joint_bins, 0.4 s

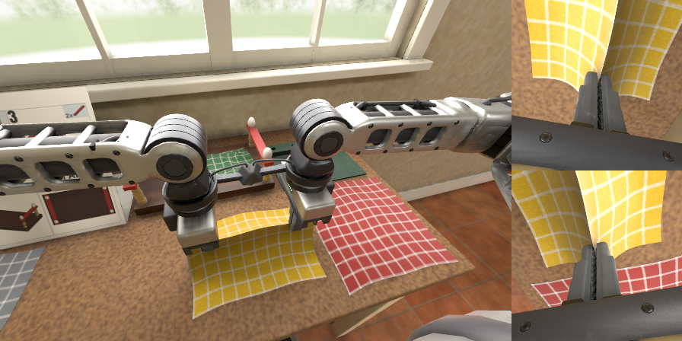R joints 84 54 -85 135 88 -92 -4, 308 -170 67, 0 0 -100, 100 -9 0, 2. L joints 92 16 -93 115 90 -87 4, 320 -1 67, 0 0 -100, -100 7 0, 2. Torso joints 308. Base. Head -18 42. Camera 120 -26 408, 71 -23 -67, -31 -95 0

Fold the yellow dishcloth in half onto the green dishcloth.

154 118 150 122 161 107 128 13 149 133 150 130 151 109 127 0 128 128 128 128 128 128
